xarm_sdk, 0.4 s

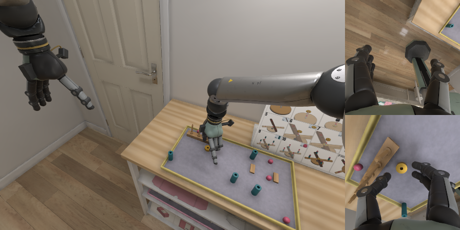R 622 -101 54, 0 0 -100, -91 -41 0, 47, tips 0 -36 145, 23 29 147, 0 29 147, -23 102 129. L 470 368 354, 0 0 -100, 0 -100 0, 126, tips 0 76 145, 23 -74 147, 0 -74 147, -23 -74 147. Base. Camera 140 11 614, 77 9 -64, 11 -99 0
right.set_servo_cartesian([621.6, -101.2, 54.0, -179.9, 0.2, -65.6])
right.set_gripper_position(316)
right.move_thumb(0.0, -35.7, 145.2)
right.move_index(23.0, 28.9, 146.6)
right.move_middle(0.0, 28.9, 146.6)
right.move_ring(-23.0, 102.4, 129.2)
left.set_servo_cartesian([470.4, 367.7, 354.4, 179.9, 0.1, 0.0])
left.set_gripper_position(850)
left.move_thumb(0.0, 75.7, 144.9)
left.move_index(23.0, -74.1, 146.5)
left.move_middle(0.0, -74.1, 146.5)
left.move_ring(-23.0, -74.1, 146.5)
base.move(0.0, 0.0, 0.0)

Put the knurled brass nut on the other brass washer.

right.set_servo_cartesian([621.4, -101.4, 54.3, -179.8, 0.1, -65.7])
right.set_gripper_position(265)
right.move_thumb(0.0, -29.4, 144.8)
right.move_index(23.0, 24.5, 146.2)
right.move_middle(0.0, 24.4, 146.1)
right.move_ring(-23.0, 101.4, 130.6)
left.set_servo_cartesian([470.2, 367.6, 354.5, 180.0, 0.1, 0.0])
